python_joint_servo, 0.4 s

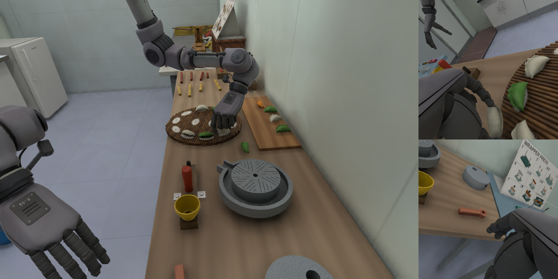R joints -25 6 119 3 -57 3, 344 -292 108, 0 0 -100, 100 0 0, 96, tips 15 -12 123, 26 105 124, 5 106 125, -16 106 122, -40 102 103. L joints 4 14 89 51 -101 -98, 364 261 56, -1 -1 -100, 23 97 -2, 30, tips 15 -14 124, 23 -75 125, 5 -43 69, -11 -41 61, -27 -38 55. Torso joints 589. Base. Camera 677 -385 483, -42 73 -54, 88 47 -4
right.servo_j([-0.429, 0.097, 2.079, 0.056, -1.003, 0.055])
right.gripper.move(0.096)
right.move_thumb(0.015, -0.012, 0.123)
right.move_index(0.026, 0.105, 0.124)
right.move_middle(0.005, 0.106, 0.125)
right.move_ring(-0.016, 0.106, 0.122)
right.move_little(-0.040, 0.102, 0.103)
left.servo_j([0.067, 0.240, 1.558, 0.893, -1.767, -1.718])
left.gripper.move(0.030)
left.move_thumb(0.015, -0.014, 0.124)
left.move_index(0.023, -0.075, 0.125)
left.move_middle(0.005, -0.043, 0.069)
left.move_ring(-0.011, -0.041, 0.061)
left.move_little(-0.027, -0.038, 0.055)
torso.move(0.589)
base.move(0.000, 0.000, 0.000)

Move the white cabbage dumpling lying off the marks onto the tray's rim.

right.servo_j([-0.429, 0.096, 2.078, 0.054, -1.003, 0.055])
left.servo_j([-0.370, 0.497, 1.956, 1.122, -1.432, -1.376])
left.gripper.move(0.015)
left.move_thumb(0.016, -0.019, 0.124)
left.move_index(0.023, -0.071, 0.125)
left.move_middle(0.005, -0.043, 0.068)
left.move_ring(-0.011, -0.041, 0.062)
